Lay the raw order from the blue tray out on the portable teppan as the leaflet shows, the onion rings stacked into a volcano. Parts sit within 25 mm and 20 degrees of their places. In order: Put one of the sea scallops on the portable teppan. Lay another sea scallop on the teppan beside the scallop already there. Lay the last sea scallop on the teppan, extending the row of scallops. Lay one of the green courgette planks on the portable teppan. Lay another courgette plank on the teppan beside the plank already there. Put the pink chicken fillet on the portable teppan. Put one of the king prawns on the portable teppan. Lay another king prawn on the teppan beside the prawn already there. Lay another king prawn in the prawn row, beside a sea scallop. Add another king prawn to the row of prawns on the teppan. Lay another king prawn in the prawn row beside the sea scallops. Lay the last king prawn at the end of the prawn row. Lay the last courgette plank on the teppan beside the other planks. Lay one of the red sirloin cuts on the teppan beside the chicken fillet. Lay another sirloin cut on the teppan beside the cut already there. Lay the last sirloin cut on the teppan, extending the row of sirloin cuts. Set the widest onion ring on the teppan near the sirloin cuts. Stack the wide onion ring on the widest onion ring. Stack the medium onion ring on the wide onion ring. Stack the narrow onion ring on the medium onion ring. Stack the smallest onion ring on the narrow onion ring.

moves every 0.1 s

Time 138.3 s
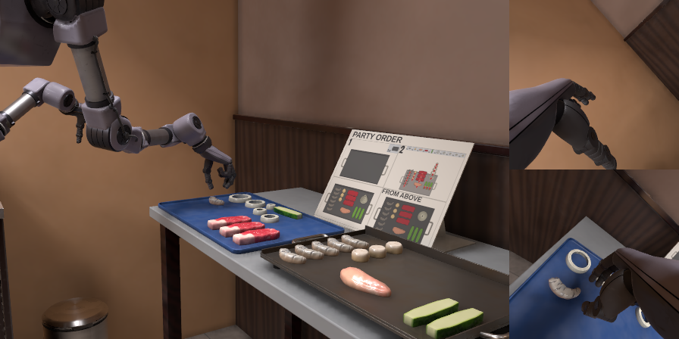C509 R469583654500600499589500545036t515521624i523573626m505572626r489540566l473538559e405529574 L351541693493588547482545413096t515512623i526395624m505394625r484394622l460398603e299539589

R492525510
R497516503
hold
R500501500
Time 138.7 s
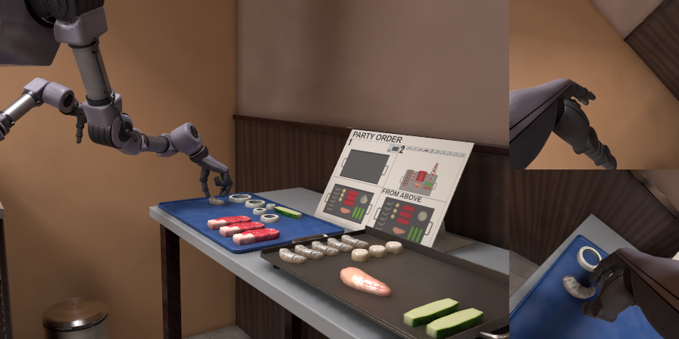C509 R467589657500600500590500544036t515521624i523573626m505572626r489540566l473538559e405528576 L351541693493588547482545413096t515512623i526395624m505394625r484394622l460398603e299538589

hold
hold
hold
hold
R496503508500499500500
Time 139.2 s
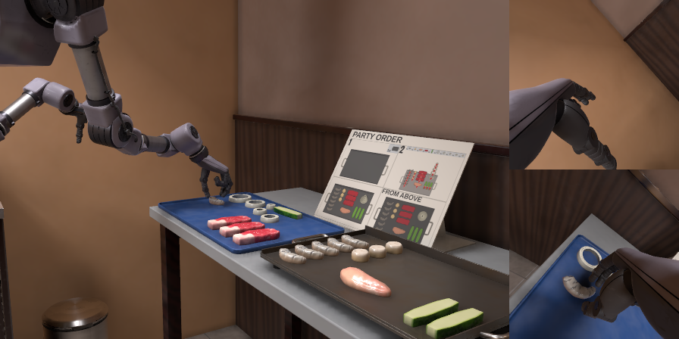C509 R467590657500600500590500544036t515521624i523573626m505572626r489540566l473538559e405528576 L351541693493588547482545413096t515512623i526395624m505394625r484394622l460398603e299538589

R493506515500498500500t500502500i500497500m500498500
R494511513t500506500i499494500m500494500
R498515504
R500513499t500505500i499494500m500494500
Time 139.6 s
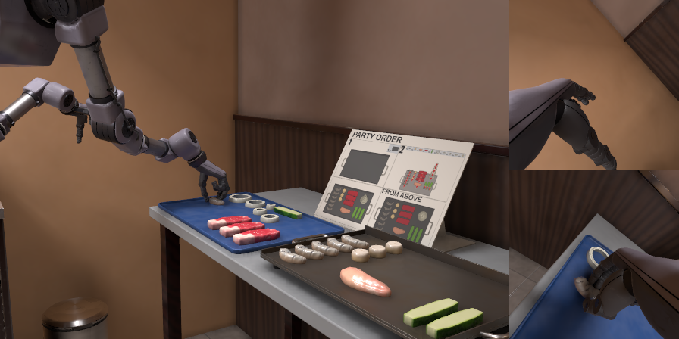C509 R464595661499600500589501546026t515526624i522567626m505567626r489540566l473538559e406526580 L351541693493588547482545413096t515512623i526395624m505394625r484394622l460398603e299538589

R501507500t500504500i499494500m500494500
Rt500504500i499494500m500494500
Rt500499500i500499500m500494500
Rt501504499i500497499m500498499
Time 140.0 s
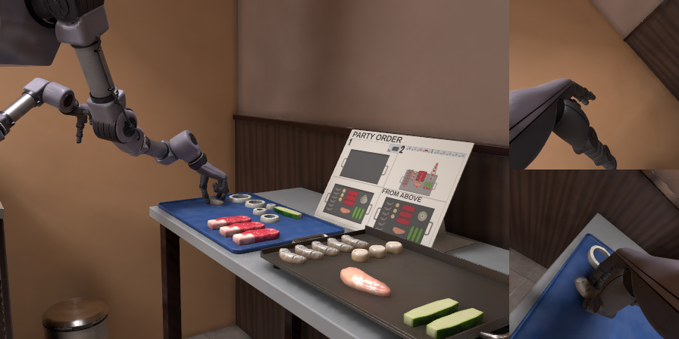C509 R465596661500600500589500546021t515526625i522563626m505562626r489540566l473538559e407526580 L351541693493588547482545413096t515512623i526395624m505394625r484394622l460398603e299538589

Rt501509498i500496498m500498498r500500497l500500498
hold
Rt501509498i500496499m500497499r500500497l500500497
R499497500i500495499m500496499r500500497
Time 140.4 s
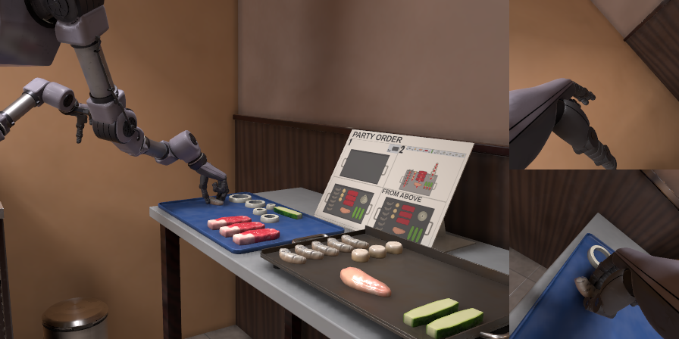C509 R465596661500600500589500546019t515529624i522563625m505563626r489540563l473538556e407526580 L351541693493588547482545413096t515512623i526395624m505394625r484394622l460398603e299539589

R499492500r500500497l500500498
R500481500
R501471500r500500497l500500498
R501463500
